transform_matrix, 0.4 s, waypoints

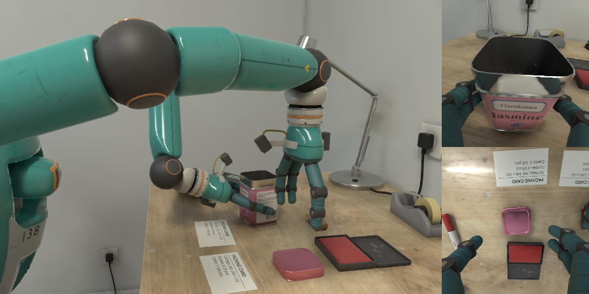R 627 -140 998, -1 -1 -100, -7 100 -1, 100, tips 0 -59 145, 12 58 147, -12 58 147. L 608 80 926, 89 20 -41, 22 -98 1, 98, tips 0 58 145, 12 -57 147, -12 -57 147. Camera 397 -701 1234, 15 97 -21, 99 -16 0
right matrix: -0.997 -0.070 -0.006 0.627 -0.070 0.997 -0.009 -0.140 0.007 -0.008 -1.000 0.998; gripper: 0.100; thumb: 0.000 -0.059 0.145; index: 0.012 0.058 0.147; middle: -0.012 0.058 0.147
left matrix: 0.402 0.219 0.889 0.608 0.097 -0.976 0.197 0.080 0.911 0.007 -0.413 0.926; gripper: 0.098; thumb: 0.000 0.058 0.145; index: 0.012 -0.057 0.147; middle: -0.012 -0.057 0.147

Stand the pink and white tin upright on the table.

right thumb: 0.000 -0.060 0.145
left matrix: 0.402 0.219 0.889 0.561 0.097 -0.976 0.197 0.070 0.911 0.007 -0.413 0.954; gripper: 0.099; index: 0.012 -0.057 0.146; middle: -0.012 -0.057 0.146
